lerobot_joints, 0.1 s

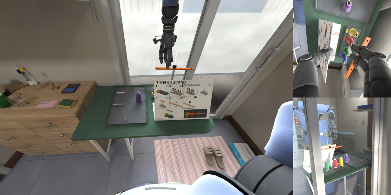R joints 142 34 -130 107 -75 33 152, 729 -266 369, 6 -7 -100, 100 1 6, 50, tips 0 -37 177, 15 36 178, -15 36 178. Torso joints 616. Base. Camera 137 -22 638, 72 -14 -68, -19 -98 0
{"j1.pos": 142.4, "j2.pos": 34.4, "j3.pos": -129.6, "j4.pos": 107.1, "j5.pos": -75.5, "j6.pos": 32.6, "j7.pos": 151.5, "grip.pos": 33, "thumb_x.pos": 0.0, "thumb_y.pos": -37.0, "thumb_z.pos": 176.7, "index_x.pos": 15.2, "index_y.pos": 35.6, "index_z.pos": 178.0, "middle_x.pos": -15.2, "middle_y.pos": 35.6, "middle_z.pos": 177.9, "t1.pos": 616.3, "forward.pos": 0.0, "left.pos": 0.0, "turn_left.pos": 0.0}

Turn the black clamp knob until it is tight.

{"j1.pos": 143.2, "j2.pos": 33.8, "j3.pos": -128.4, "j4.pos": 108.5, "j5.pos": -75.3, "j6.pos": 34.3, "j7.pos": 153.8, "grip.pos": 33, "thumb_x.pos": 0.0, "thumb_y.pos": -37.1, "thumb_z.pos": 176.6, "index_x.pos": 15.2, "index_y.pos": 35.7, "index_z.pos": 177.9, "middle_x.pos": -15.2, "middle_y.pos": 35.8, "middle_z.pos": 177.8, "t1.pos": 615.9, "forward.pos": 0.0, "left.pos": 0.1, "turn_left.pos": 0.0}
